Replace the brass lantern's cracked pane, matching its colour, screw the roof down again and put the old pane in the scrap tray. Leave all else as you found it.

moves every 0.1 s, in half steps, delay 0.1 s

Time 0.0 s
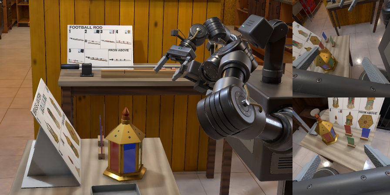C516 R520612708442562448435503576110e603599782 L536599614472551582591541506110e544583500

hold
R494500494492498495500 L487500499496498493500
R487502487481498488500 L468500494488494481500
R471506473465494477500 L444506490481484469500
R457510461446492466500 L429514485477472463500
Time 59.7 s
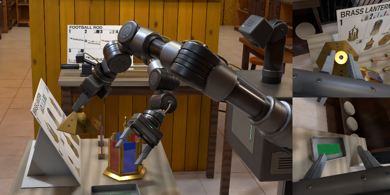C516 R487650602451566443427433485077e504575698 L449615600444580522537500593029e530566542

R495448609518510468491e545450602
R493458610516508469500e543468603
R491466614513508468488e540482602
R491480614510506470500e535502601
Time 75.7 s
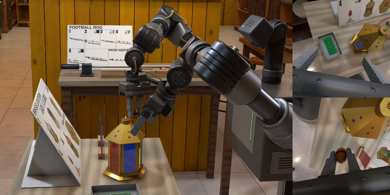C516 R490640662501600495426498433025e519561721 L498627592451584521540500592110e544562518

R480438418504462502500e517440395
R479442417504462502500e519448391
R481450417505460504500e518462392
R482460419505462504500
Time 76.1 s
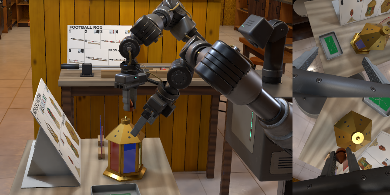C516 R486628646501600498446499416025e522551700 L498627592451585521540500592110e544562519

R487488442504472502500
R490512466503484501500
R495518489500492500500
hold
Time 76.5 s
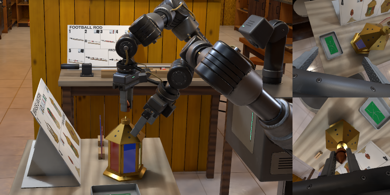C516 R484628637500600500458501409025e522550689 L498627592451585521540500592110e544562519

hold
R502498499
hold
R502506499500498500500
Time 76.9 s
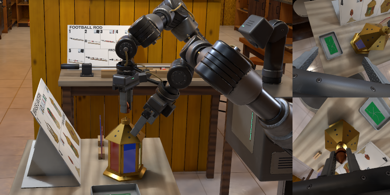C516 R484628637500600500458500409025e521550690 L498627592451584521540500592110e544562519

R502516499500492500500
R502522499500490500500
R500524500
R500518500
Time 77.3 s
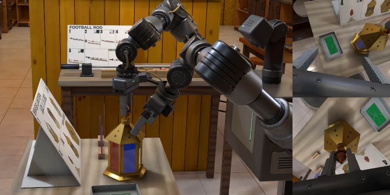C516 R484632637500600500463500407025e520552690 L498627592451585521540500592110e544562519

hold
hold
hold
R502500499500546500500
R501500497500596500500
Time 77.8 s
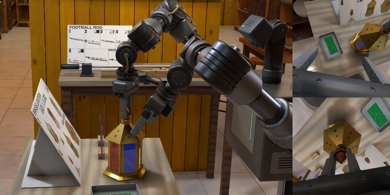C516 R484633637500600500462500408025e519553691 L498627592451584521540500592110e544562519

R501500497500626500500e490510504
R501500497500630500500e494506501
R499500498500630500500e502498499
R500500500500630500500
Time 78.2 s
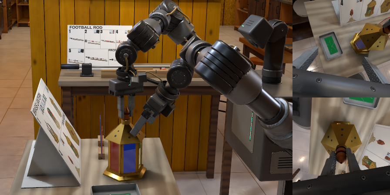C516 R484633637500600500407500465025e517554691 L498627592451584521540500592110e544562519

R500500500500628500500e503498501
R500500500500630500500
R500500500500630500500e503496498
R500500500500630500500
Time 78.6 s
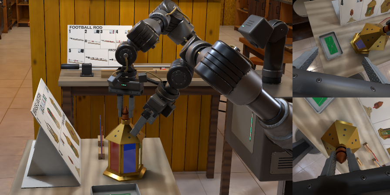C516 R484633637500600500412500548025e517555691 L498627592451584521540500592110e544562519

R500500500500630500500e503494498
R500500500500630500500
R502500499500630500500e503496498
R500500500500630500500e499502498
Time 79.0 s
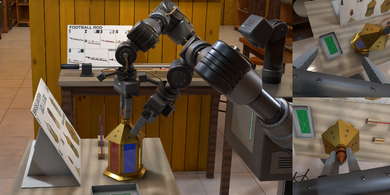C516 R484633637500600500479500598025e517555692 L498627592451584521540500592110e544562519

R502500499500630500500e505496497
R502500499500628500500e499500498
R502500499500630500500e503496498
R502500499500630500500e499500498
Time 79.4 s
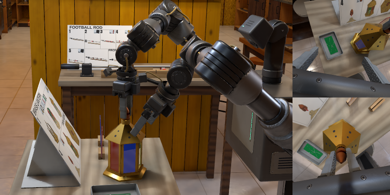C516 R484634637500600500560500580025e517555692 L498627592451584521540500592110e544562519

R502500499500632500500e502498496
R502500499500630500500e497504499
R502500499500630500500e502498499
R502500499499628498500e496502500
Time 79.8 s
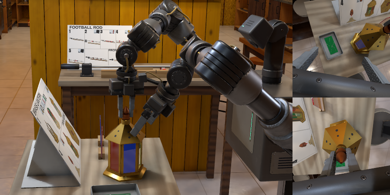C516 R484634638500600500600500505025e517555691 L498627592451585521540500592110e544562519

R502500499500630500500e500498500
R502500499500630500500e497506502
R501500497500630500500e497506502
R501502497500622500515e498504501
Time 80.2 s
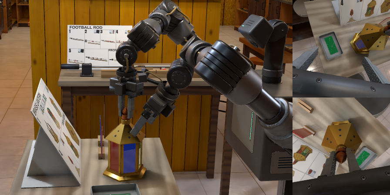C516 R484634637500600500569500427025e517555691 L498627592451585521540500592110e544562519

R502502499500582500509
R502502499500536500500
hold
R498500501498492501500
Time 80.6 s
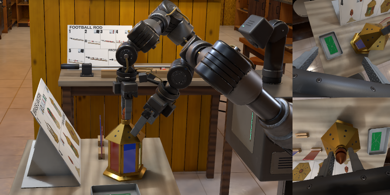C516 R485634637500600501528500404034e517555691 L498627592451584521540500592110e544562519

R498498501498450501500
R500498500500404500500e516482495
R502498499500376500500
R502500499500370500500e524476490
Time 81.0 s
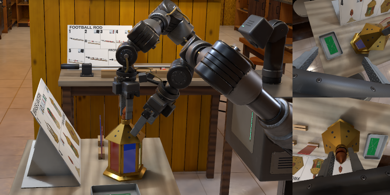C516 R484634637500600500564500423034e519553691 L498627592451585521540500592110e544562519

R500500500500368500500
R499500503500366500500
R501498502500366500500
R500500500500366500500
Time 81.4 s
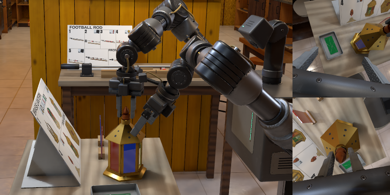C516 R484634637500600500600500500034e523549689 L498627592451584521540500592110e544562519

R500498500500368500500
R500498500500368500500e503494498
R500498500500368500500e497502502
R500500500498366501500
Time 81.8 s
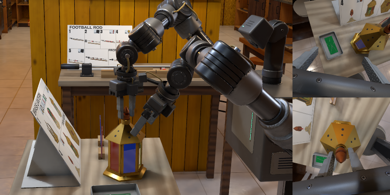C516 R485633637500600500563500577034e524548688 L498627592451584521540500592110e544562519

R500502500500368500500e499502503
R500500500500366500500
R500498500500368500500e497502502
R500498500500366500500
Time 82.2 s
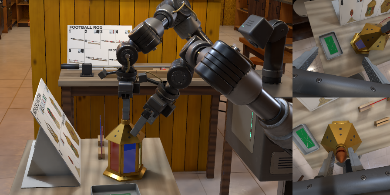C516 R484634637500600500480500598034e525547688 L498627592451584521540500592110e544562519

R500500500500366500500e499502503
R500500500500366500500e498502501
R500500500500366500500
R500498500500368500500e501498502
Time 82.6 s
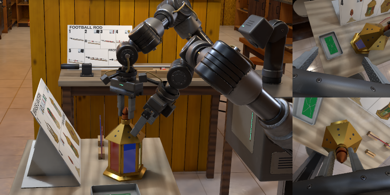C516 R484634637500600500411500546034e525547688 L498627592451585521540500592110e544562519

R501500502500366500500e498502504
R500500500500366500500e496504505
R500500500500366500500e498502501
R500500500500366500500
